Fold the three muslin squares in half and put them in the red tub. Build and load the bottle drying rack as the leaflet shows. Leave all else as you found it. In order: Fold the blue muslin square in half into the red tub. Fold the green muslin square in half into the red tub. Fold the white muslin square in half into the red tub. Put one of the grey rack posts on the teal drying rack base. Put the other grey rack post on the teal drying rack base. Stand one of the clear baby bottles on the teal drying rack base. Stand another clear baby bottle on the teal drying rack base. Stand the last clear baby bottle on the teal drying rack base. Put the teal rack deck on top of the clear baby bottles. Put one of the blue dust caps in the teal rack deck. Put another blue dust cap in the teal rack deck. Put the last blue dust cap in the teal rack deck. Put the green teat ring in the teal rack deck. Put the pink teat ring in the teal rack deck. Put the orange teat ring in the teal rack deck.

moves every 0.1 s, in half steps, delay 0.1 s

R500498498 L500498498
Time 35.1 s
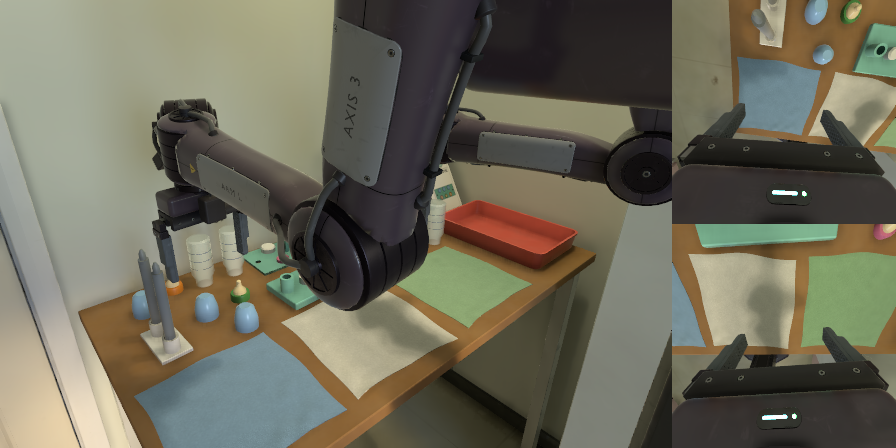C524 R533595447500600500571500570110e603542390 L451585403500600500572500570110e505540333

R499500496500498500500 L500500498
R497502495500496500495 L501504496500502500495
R492504490500492500500 L501512494500504500500
R485506485500488500494 L500518492500506500489
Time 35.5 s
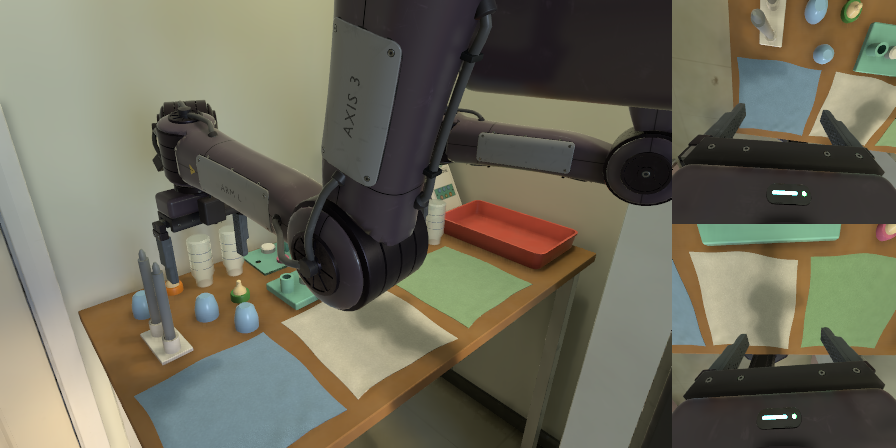C524 R532596447500600500569500572105e603542390 L451586402500600500573500569105e505540332

R478510479500484500500 L500524490500508500500
R472514476502478500494 L499530487502510500494
R469514471502474500500 L499534485502512500500
R468514469500474500495 L499534484500516500496
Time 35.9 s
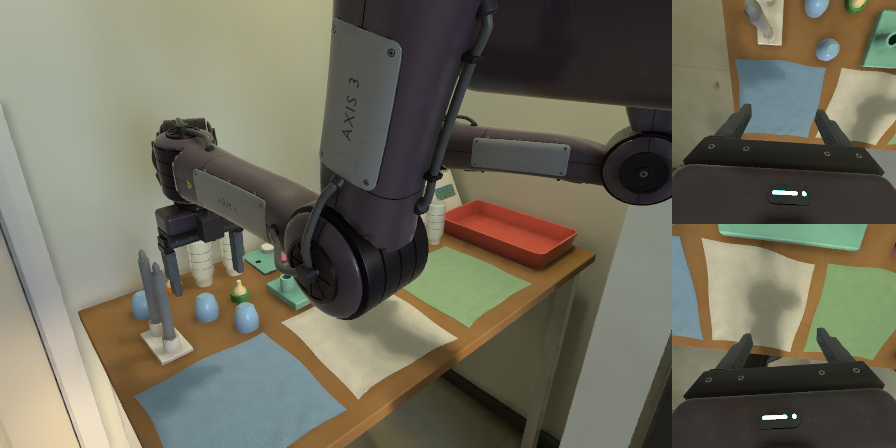C524 R526599441501600500556499583093e601542391 L450593400500600500578500563092e505540330

R466512468500472502500 L498530481500520500500
R464510468500472502497 L498522481500522500497
R466506468500474500500 L498514481500526500500
R468504469500474500497 L498508481500528500497
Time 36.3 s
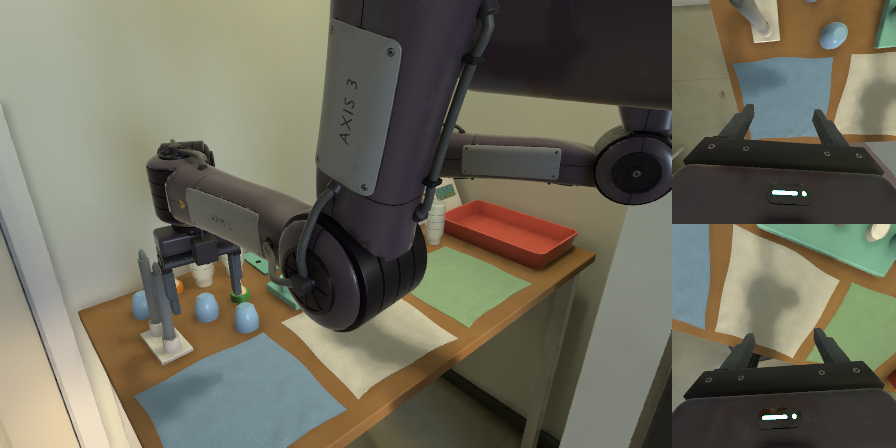C524 R518601435500600500538500593085e598542393 L449598396500600500588500548085e504541327

R467502471500476500500 L498506481500528500500
R468500469500476500500 L498504479500530502497
R468498469500476502500 L498502479500532502500
R468500469500476502495 L498500479500530500497
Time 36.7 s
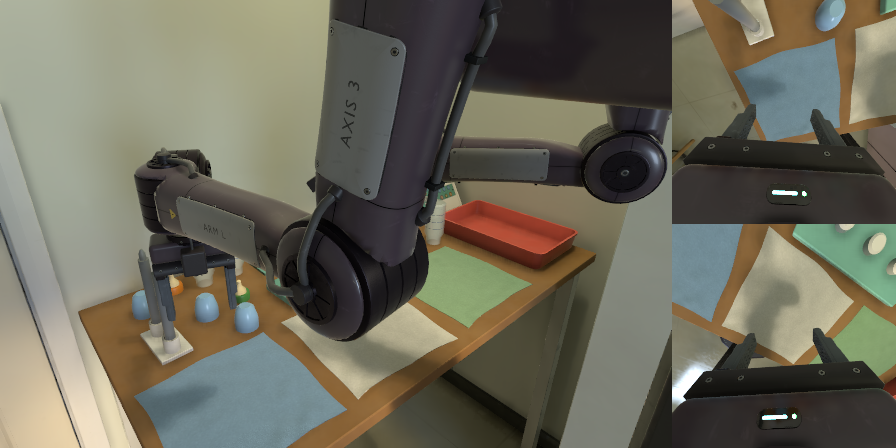C524 R510602428500600500519500598082e594542394 L448600392500600500596500526079e504541325

R468500469500476500500 L498500481500530498500
R467500471500476500497 L500502482500530500500
R467500471500476500500 L498502481500530500500
R467500471500474500497 L498502479500532500495
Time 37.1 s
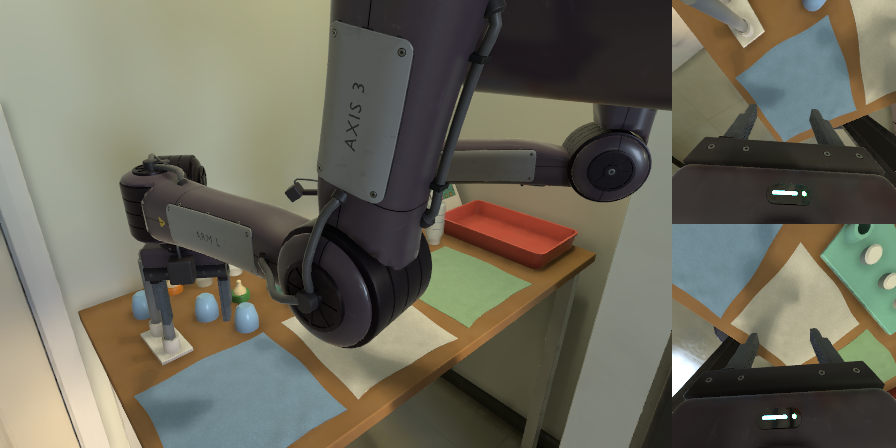C524 R502602422500600501500499600074e589542396 L447600388500600500600500503076e505541324

R469500471500476502500 L500502482500532500500
R470500469500476502500 L498502481500530500497
R470500469500476500500 L498502481500530500500
R467500471500476500495 L500502482500530500497
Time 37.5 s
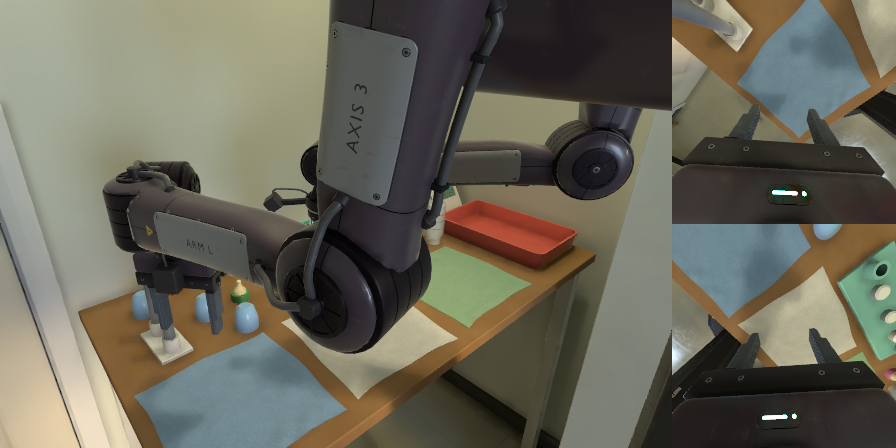C524 R495602415500600501481499598071e584541396 L447601384500600500598500478068e504541322

R467500471498476500500 L498502479500530500500
R469500471498476500500 L498502479500530500500
R478500479500482502500 L499500485500522500500
R492498490500492502500 L501498494500510500500
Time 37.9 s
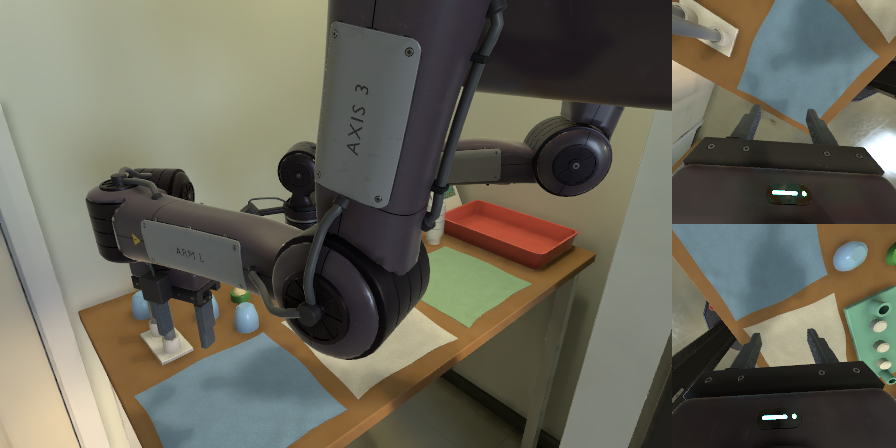C524 R488603409500600500465500594066e577540396 L446602380500600500591500458065e504541321

hold
R497498495500496500497 L504498499500506502497
R483500482500486500500 L500500490500518502500
R478500479500482500500e474492509 L499502485500522500500
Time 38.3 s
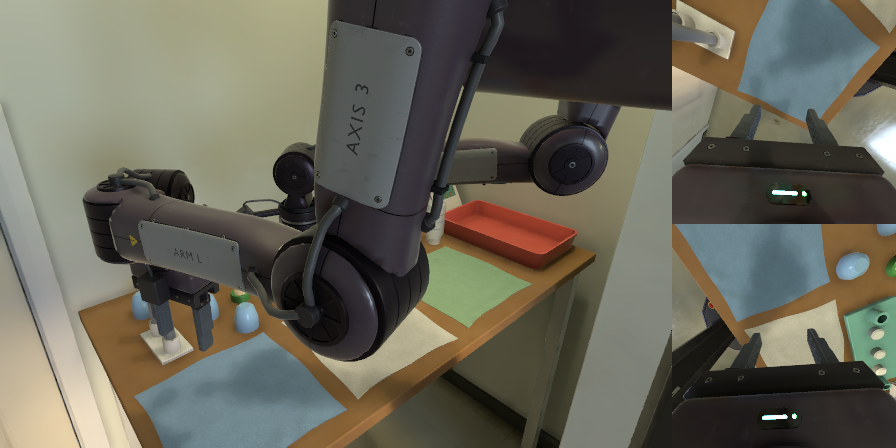C524 R486603408500600500461500592066e577540396 L446602379500600500589500454065e504541321

R488500487e481494514
Re489496514 L502498498
R504498503500500502500
Re487494514
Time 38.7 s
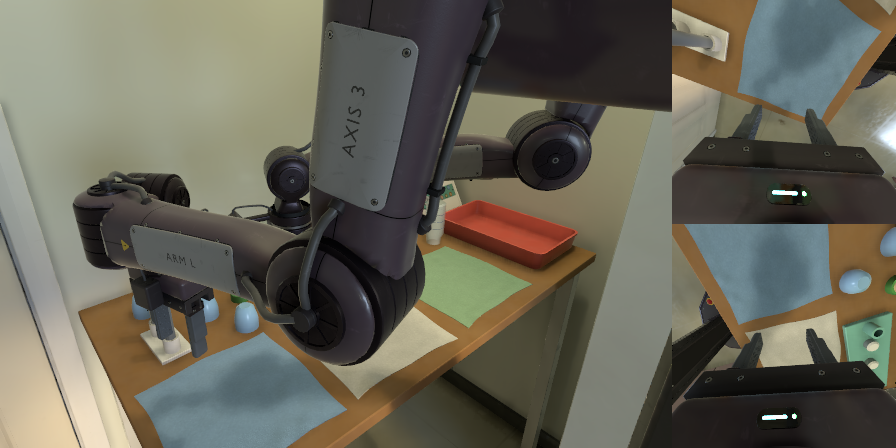C524 R483603406500600500455500589063e573539399 L445602378500600500585500447062e504541320

R504498499e480492518
Re480490518
Re478490518
Re477488522
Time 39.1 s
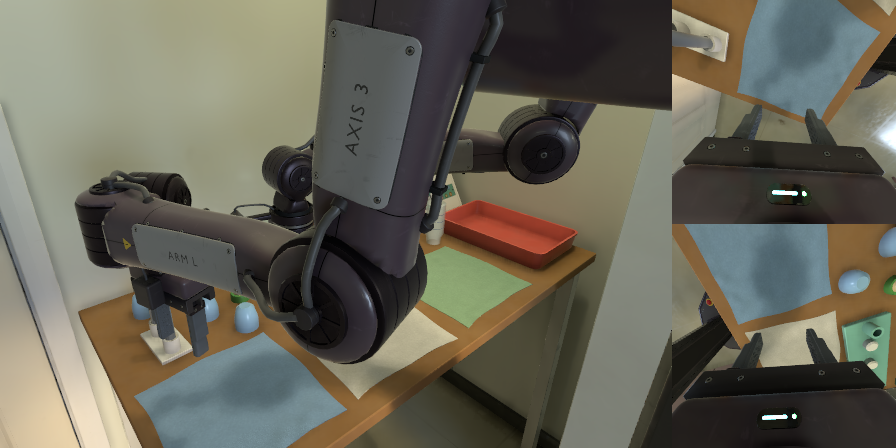C524 R484603406500600500455499589063e569537403 L445602378500600500585500447062e504541320

Re477488524
R500498498500498500497e472484525 L502498498500502500497
R488500487500490500500e465482519 L502500492500514500500
R478500479500482500500e458478514 L499500485500524500500
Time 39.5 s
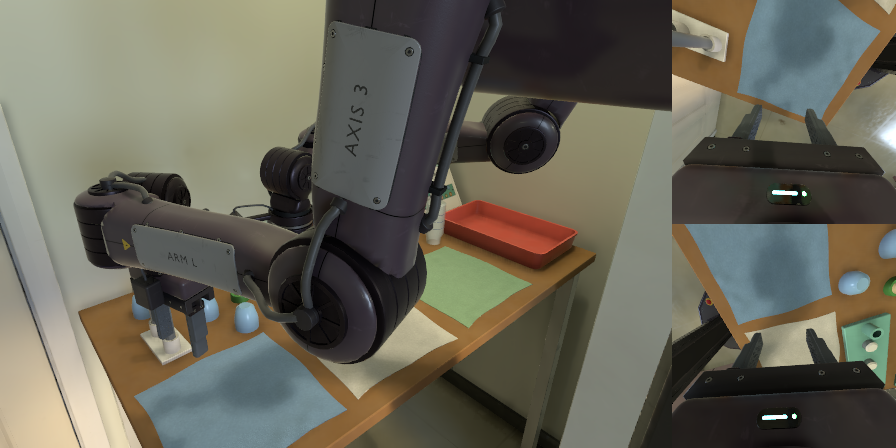C524 R482603405500600501452499588061e564534408 L445602377500600500582500443062e503541320

R483498482500486500500e467478514 L499500487500518500500
Re476482516
R501498496498498500500 L505498497500502500500
R491500492498490500500 L504500493500512500500
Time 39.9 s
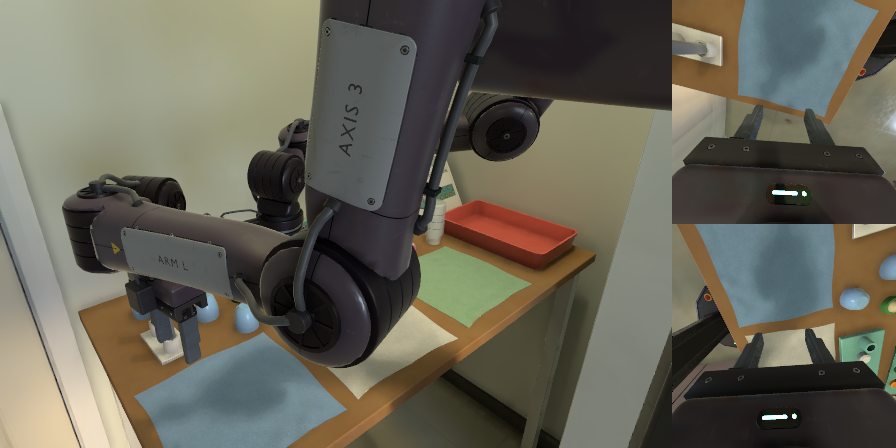C524 R479603402500600500447500584060e559531411 L445603375500600500577500436059e503541319

R483500482500484500500e468478508 L502500490500520500500e501500496
R486498487502490500497e471478512 L500500492e503500496
Re481484514 Le498500500
R500498498498498500500 L502498498500502502497
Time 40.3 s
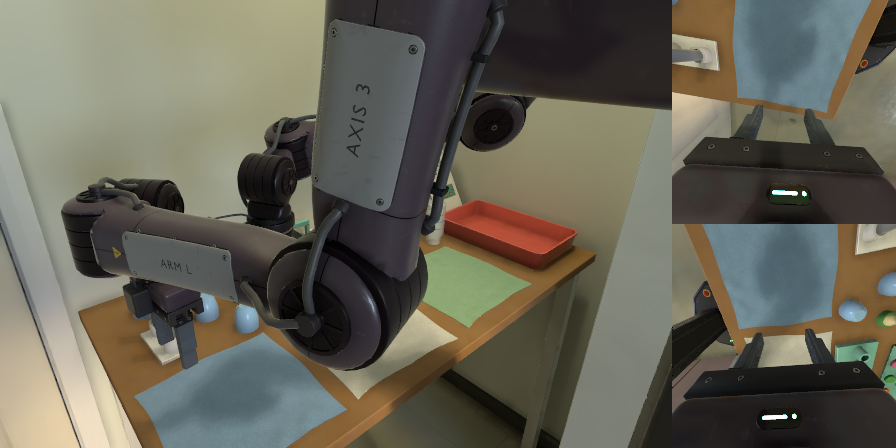C524 R476603400500600501440499580060e554527413 L444603374500600500571500430059e504541319

R495498495498494500500 L503498495500510502500
R492498488500490502500 L502498492500514500500
R492498490500492502500 L502498492500510500500
R495498493500496500500 L503498496500506500500
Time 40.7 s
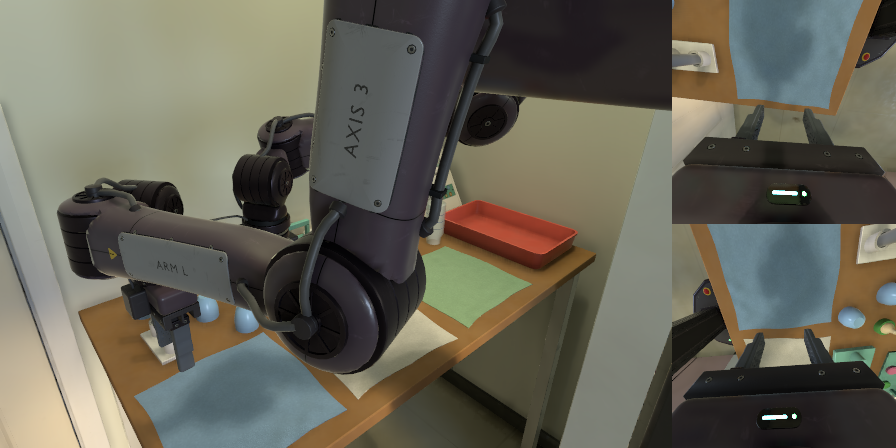C524 R474603398500600500436500577057e552526412 L444603372500600500566500425056e503541318

R501498496500498500500 L502500498
L502498500
R504500501
hold
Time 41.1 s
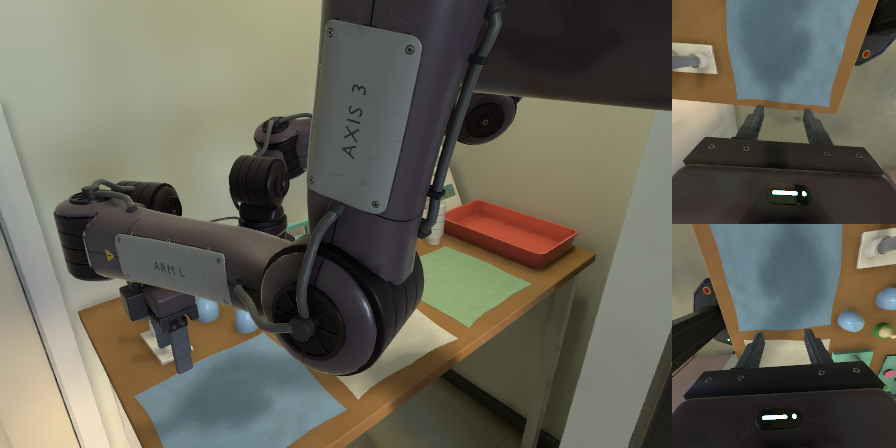C524 R474603398500600500435500576057e551525412 L444603372500600500565500424056e503541318

hold
hold
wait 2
R506496499 L504496499
L506496499
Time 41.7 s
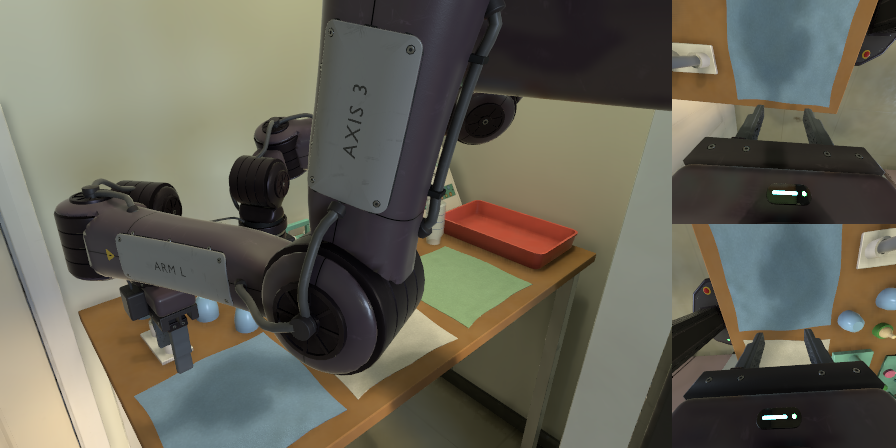C524 R474603397500600500435500576057e551526412 L444603372500600500565500424056e503541318

hold
hold
hold
L502500500e500502502
R502508500e496506501 L502508500e502510502
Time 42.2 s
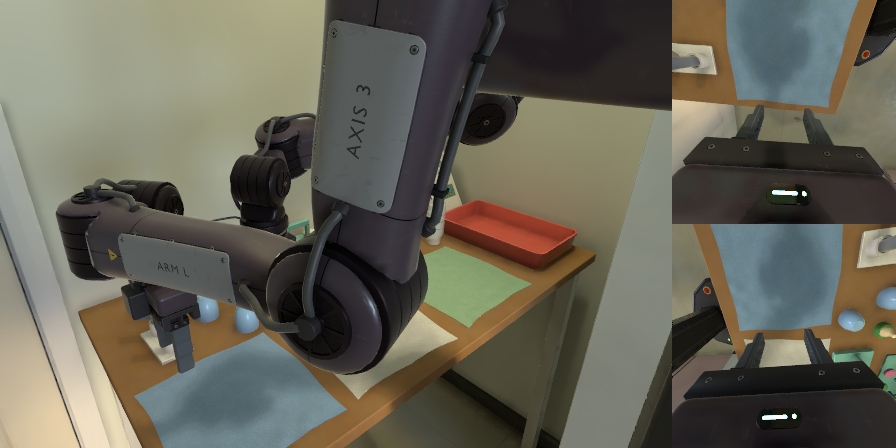C524 R474603397500600500435500576057e551526412 L445603372500600500565500424056e504542318

R504522501e496520501 L504522499e498524502
R504534501e496532501 L502534500e494536501
R502546500e496538501 L500546500e489540496
R502552500e496538501 L502550500e486540491
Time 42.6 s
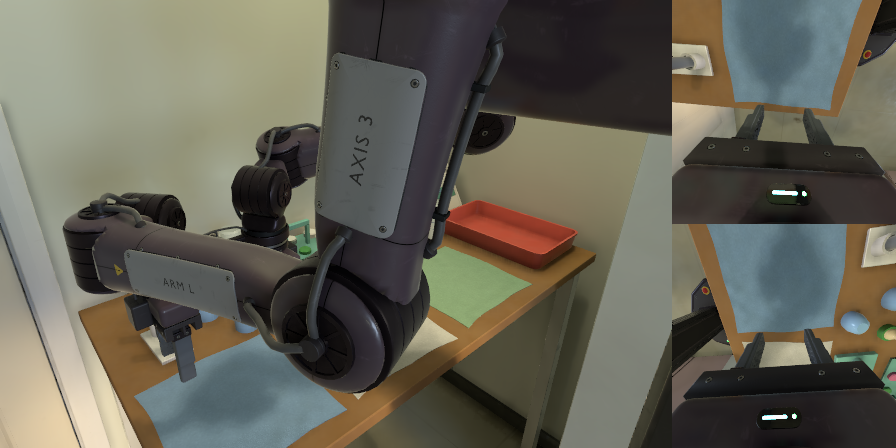C524 R474610398500600500435500576057e551533412 L445610372500600500565500424056e503549317

R502544498e498538500 L504544499e493540496
R504540499e498538500 L504540499e496540499
R504538499e498538500 L502536500e495540503
R504538501e496538499 L502538500e495540503
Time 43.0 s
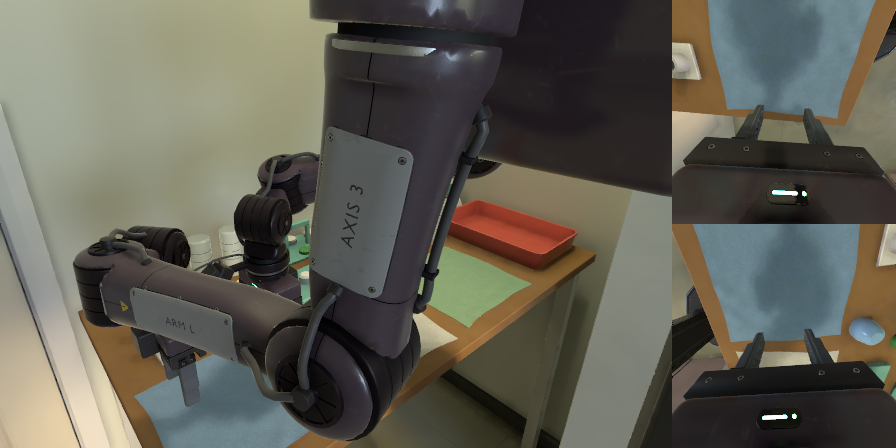C524 R474620397500600500435500576057e551542412 L445620372500600500565500424056e503558316

R502538500e496538499 L502538500e497540504
R502538500e496538499 L502538498e497540504
R504536499e496538501 L502536498e495540503
R504530499e498538500 L502530500e500540510
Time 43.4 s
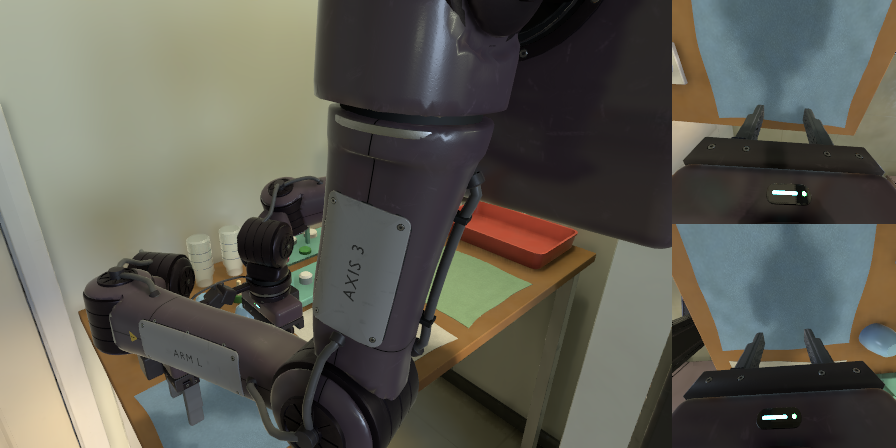C524 R474629398500600500435500576057e551551412 L445629372500600500565500424056e503567316

R502520500e496532499 L502518500e507534516
hold
hold
hold
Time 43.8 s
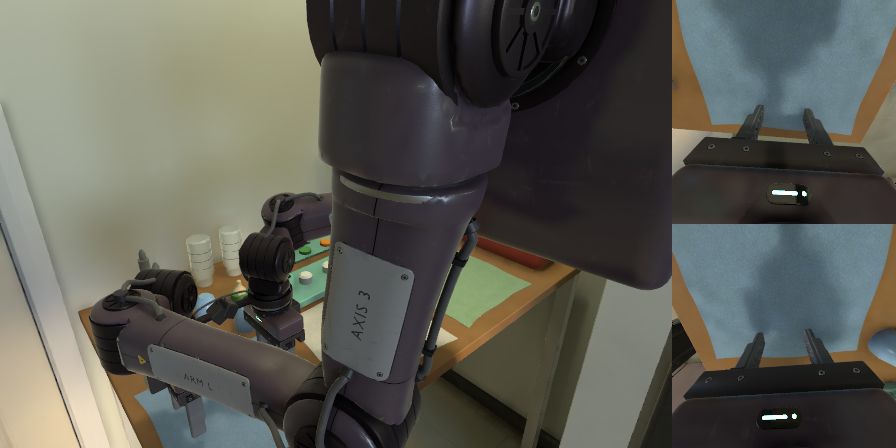C524 R474633398500600500435500576057e551555412 L445633372500600500565500424056e505572318

hold
hold
R504502501 L502504500
R504506501 L502508500
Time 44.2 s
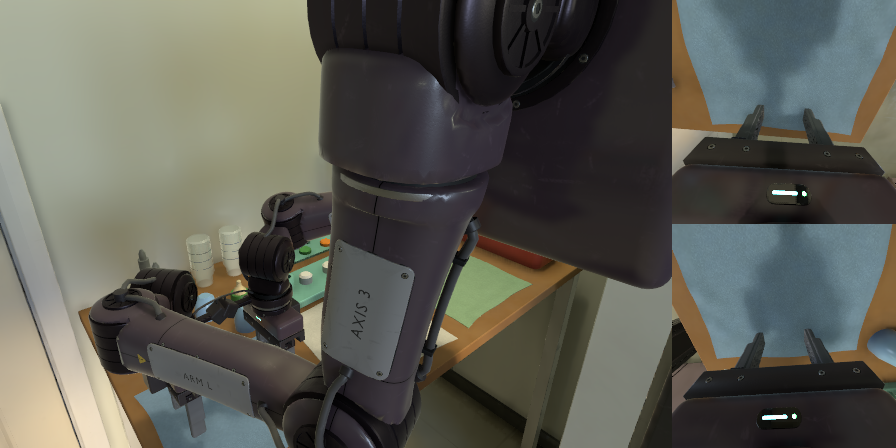C524 R474633397500600500435500576057e551555412 L445633372500600500565500424056e504571318

R502514500 L502512500
R502516502 L502516502
R502514502 L500514500
R502508500 L502510500
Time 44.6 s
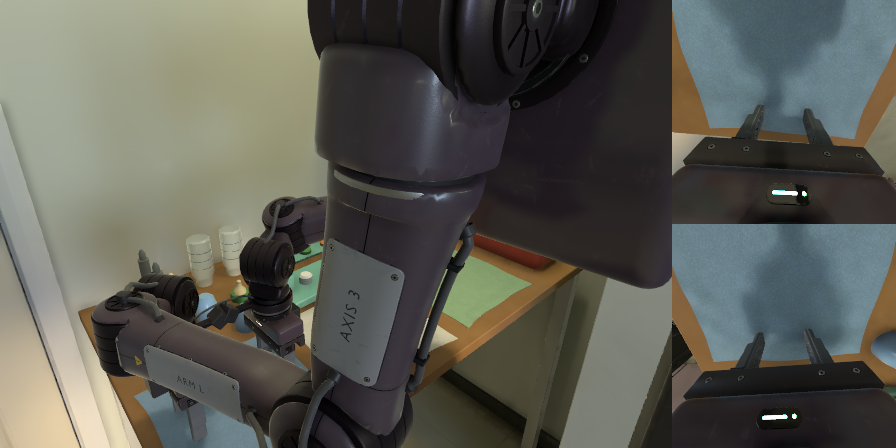C524 R474636398500600500435500576057e551555413 L444637372500600500565500424056e501571314

hold
R504500501
hold
hold
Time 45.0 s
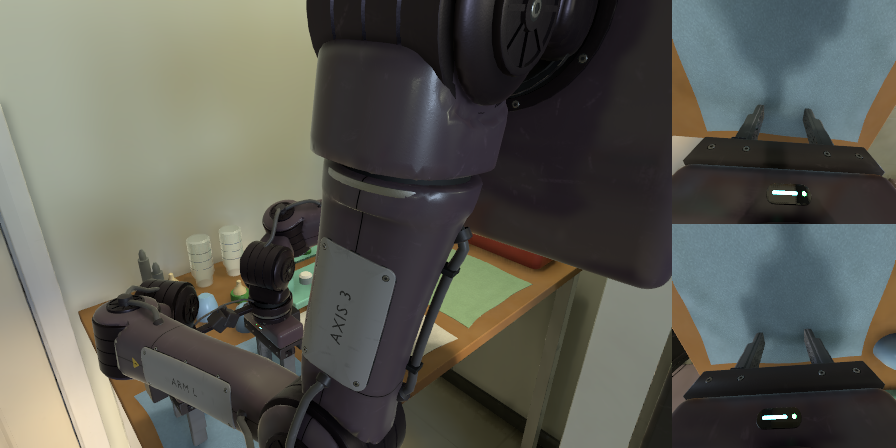C524 R474637398500600500435500576057e551555413 L444638372500600500565500424056e500571314

hold
R502500498 L502500498
R502502498 L502502498
L502504500
R502502500 L502504500
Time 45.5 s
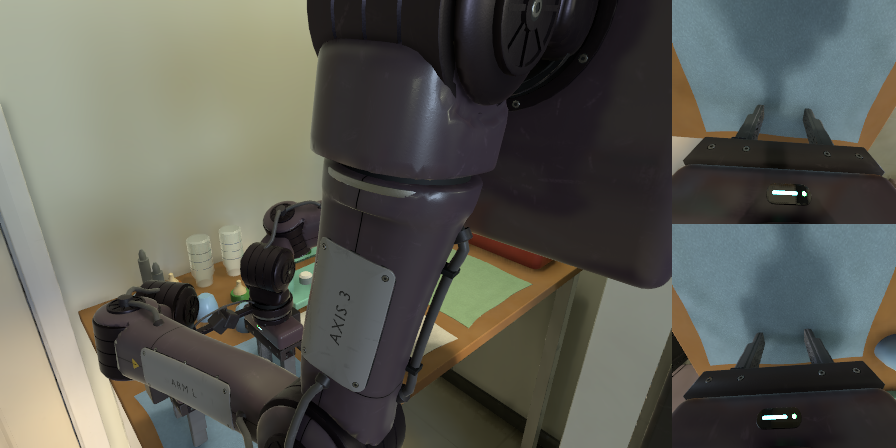C524 R474638398500600500435500576057e551555413 L444638372500600500565500424056e500571313

R502504500500500500497
R502506500
L502502500
R504504501
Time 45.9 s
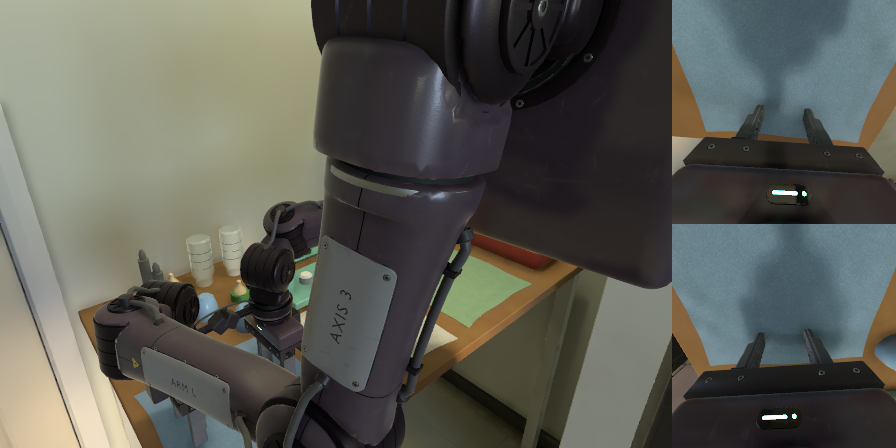C524 R474638398500600500435500576055e550555412 L444638372500600500565500424056e500571313

R504504501
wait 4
R504504501500500500496 L502502500500500500494
hold
L502502500500500500494
hold
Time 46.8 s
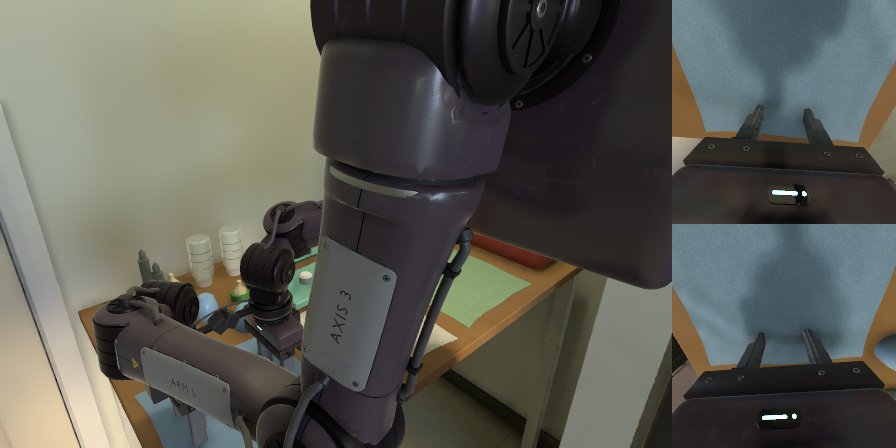C524 R474638398500600500435500576052e551555413 L444638373500600500565500424051e500571314

hold
hold
R504502501500500500494 L502502498500498500495
hold
R504504501
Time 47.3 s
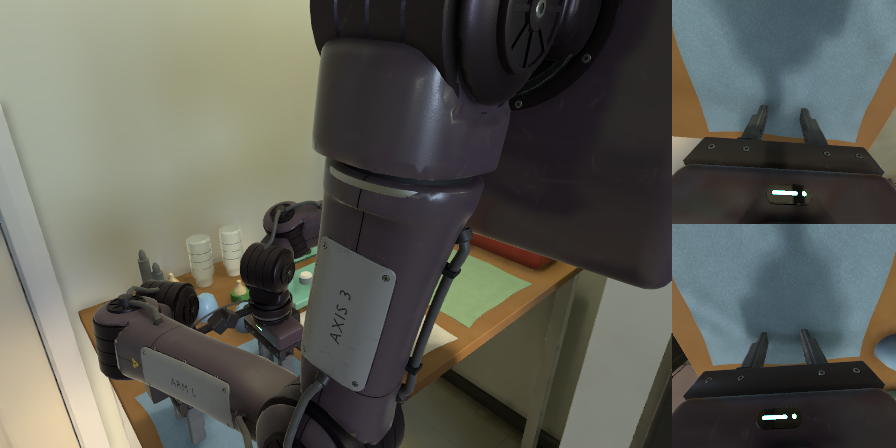C524 R474638398500600500435500576046e551555413 L444638373500600500565500424046e500571314

hold
R504504501500500500494 L502502498500500500494
hold
hold
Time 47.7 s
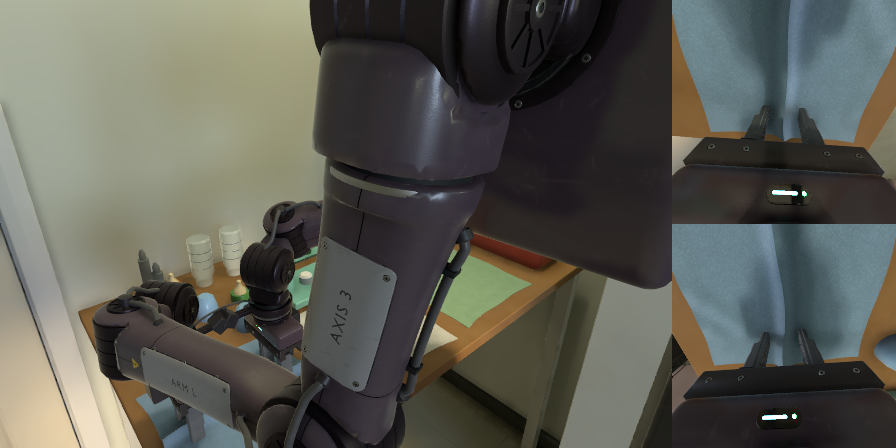C524 R474638398500600500435500576041e551555413 L444638372500600500565500424041e500571314

hold
R504504501500500500495 L502502500500500500495
hold
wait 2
R504502501500500500494 L502500498500500500495
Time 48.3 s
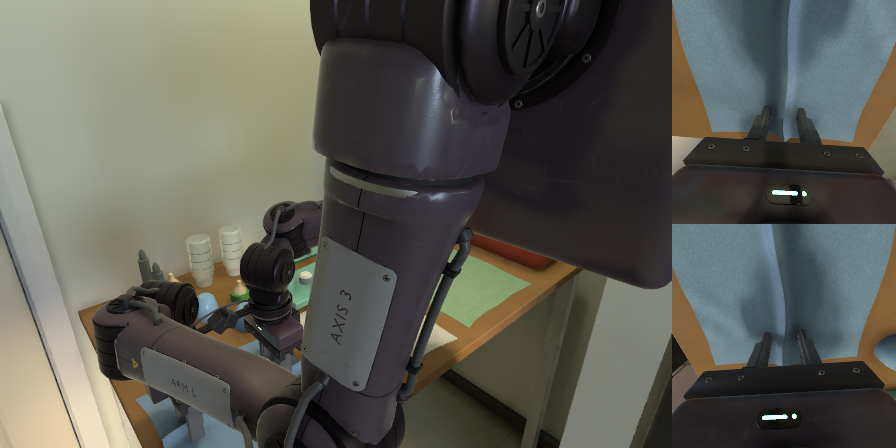C524 R474638398500600500435500576037e551555413 L444638373500600500565500424037e500571314

hold
R504504501 L502502500
hold
R504504499500500500495 L502502498500500500495
